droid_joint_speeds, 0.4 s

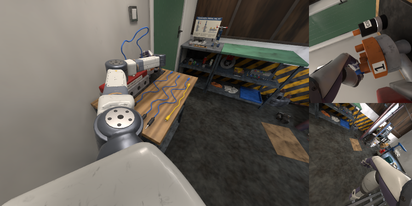R joints 77 35 -62 109 51 -98 61, 572 -119 139, 0 0 -100, 100 0 0, 96, tips 15 -12 123, 21 106 124, 4 106 125, -13 107 122, -28 104 102. L joints 76 83 -83 65 10 -80 22, 364 879 162, -68 66 -31, -66 -74 -13, 3, tips 10 -39 122, 21 -59 126, 8 -55 126, -11 -48 120, -30 -52 110. Torso joints 566. Base. Head 64 43. Camera 83 71 483, 32 66 -68, 90 -44 0

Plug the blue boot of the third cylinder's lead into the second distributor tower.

[-0.01, 0.02, 0.01, 0.02, 0.01, 0.01, 0.00, 0.00, 0.000, 0.000, 0.000, 0.000, 0.000, 0.000, 0.000, 0.000, 0.000, 0.000, 0.000, 0.000, 0.000, 0.000, 0.000, 0.08, -0.02, 0.04, 0.00, 0.02, -0.09, -0.38, 1.00, 0.000, 0.000, 0.000, 0.000, 0.000, 0.000, 0.000, 0.000, 0.000, 0.000, 0.000, 0.000, 0.000, 0.000, 0.000, 0.000, 0.000, 0.000, 0.000, 0.00, 0.00]
